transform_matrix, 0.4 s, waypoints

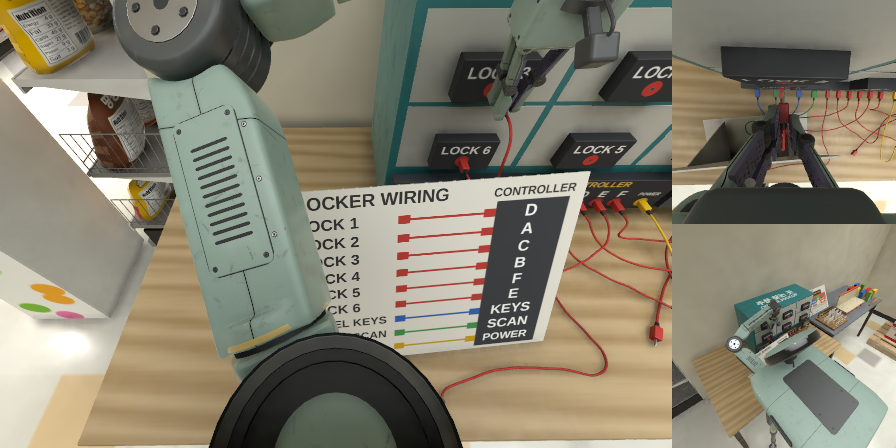R 615 -234 327, 24 -4 -97, 2 -100 4, 12. Base. Head 0 53. Camera 230 0 561, 60 0 -80, 0 -100 0
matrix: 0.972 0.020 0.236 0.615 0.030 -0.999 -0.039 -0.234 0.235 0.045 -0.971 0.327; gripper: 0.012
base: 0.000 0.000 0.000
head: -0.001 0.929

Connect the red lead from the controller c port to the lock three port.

matrix: 0.974 0.003 0.227 0.624 0.014 -0.999 -0.043 -0.233 0.227 0.045 -0.973 0.327; gripper: 0.000
